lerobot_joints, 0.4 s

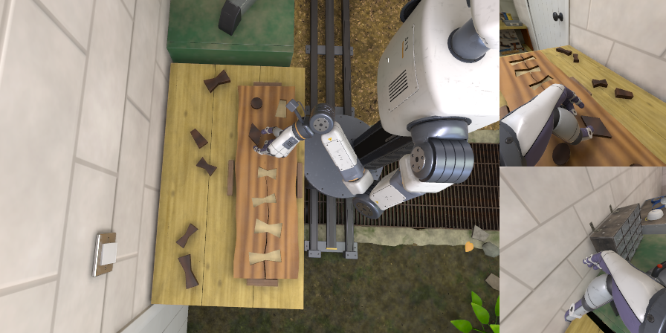R joints 56 46 -28 138 21 -110 126, 537 -251 1280, 82 36 -45, 40 -92 1, 96, tips 15 -12 123, 21 106 124, 4 106 125, -13 107 122, -28 104 102. L joints 2 13 -42 128 -36 -95 113, 457 104 936, 60 -31 -74, -42 -91 4, 26, tips 15 -19 124, 14 -77 126, 6 -43 74, -10 -40 66, -22 -39 60. Torso joints 763. Base. Camera 492 375 1974, 0 -17 -98, -100 -3 1
{"right_j1.pos": 56.3, "right_j2.pos": 46.3, "right_j3.pos": -28.4, "right_j4.pos": 137.9, "right_j5.pos": 21.4, "right_j6.pos": -110.5, "right_j7.pos": 126.3, "right_grip.pos": 100, "right_thumb_x.pos": 15.0, "right_thumb_y.pos": -12.0, "right_thumb_z.pos": 123.1, "right_index_x.pos": 21.1, "right_index_y.pos": 105.6, "right_index_z.pos": 124.2, "right_middle_x.pos": 4.0, "right_middle_y.pos": 106.3, "right_middle_z.pos": 125.3, "right_ring_x.pos": -12.5, "right_ring_y.pos": 106.7, "right_ring_z.pos": 121.6, "right_little_x.pos": -28.1, "right_little_y.pos": 104.4, "right_little_z.pos": 102.2, "left_j1.pos": 2.1, "left_j2.pos": 12.8, "left_j3.pos": -42.3, "left_j4.pos": 128.1, "left_j5.pos": -36.2, "left_j6.pos": -95.5, "left_j7.pos": 113.5, "left_grip.pos": 27, "left_thumb_x.pos": 15.1, "left_thumb_y.pos": -18.7, "left_thumb_z.pos": 124.0, "left_index_x.pos": 14.1, "left_index_y.pos": -76.7, "left_index_z.pos": 125.9, "left_middle_x.pos": 6.3, "left_middle_y.pos": -43.4, "left_middle_z.pos": 74.2, "left_ring_x.pos": -9.6, "left_ring_y.pos": -40.1, "left_ring_z.pos": 65.9, "left_little_x.pos": -21.6, "left_little_y.pos": -38.8, "left_little_z.pos": 59.6, "t1.pos": 763.3, "forward.pos": 0.0, "left.pos": 0.0, "turn_left.pos": 0.0}

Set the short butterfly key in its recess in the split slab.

{"right_j1.pos": 56.2, "right_j2.pos": 46.4, "right_j3.pos": -28.4, "right_j4.pos": 137.9, "right_j5.pos": 21.4, "right_j6.pos": -110.4, "right_j7.pos": 126.3, "right_grip.pos": 100, "right_thumb_x.pos": 14.9, "right_thumb_y.pos": -12.0, "right_thumb_z.pos": 123.1, "right_index_x.pos": 21.1, "right_index_y.pos": 105.6, "right_index_z.pos": 124.3, "right_middle_x.pos": 3.9, "right_middle_y.pos": 106.3, "right_middle_z.pos": 125.3, "right_ring_x.pos": -12.6, "right_ring_y.pos": 106.7, "right_ring_z.pos": 121.6, "right_little_x.pos": -28.1, "right_little_y.pos": 104.3, "right_little_z.pos": 102.2, "left_j1.pos": 11.5, "left_j2.pos": 17.3, "left_j3.pos": -33.0, "left_j4.pos": 117.3, "left_j5.pos": -20.3, "left_j6.pos": -85.6, "left_j7.pos": 107.4, "left_grip.pos": 26, "left_thumb_x.pos": 15.5, "left_thumb_y.pos": -18.6, "left_thumb_z.pos": 124.2, "left_index_x.pos": 14.4, "left_index_y.pos": -75.6, "left_index_z.pos": 125.8, "left_middle_x.pos": 6.3, "left_middle_y.pos": -44.0, "left_middle_z.pos": 74.0, "left_ring_x.pos": -9.7, "left_ring_y.pos": -40.1, "left_ring_z.pos": 65.9, "left_little_x.pos": -21.4, "left_little_y.pos": -38.8, "left_little_z.pos": 59.7, "t1.pos": 763.0, "forward.pos": 0.0, "left.pos": -0.1, "turn_left.pos": 0.0}
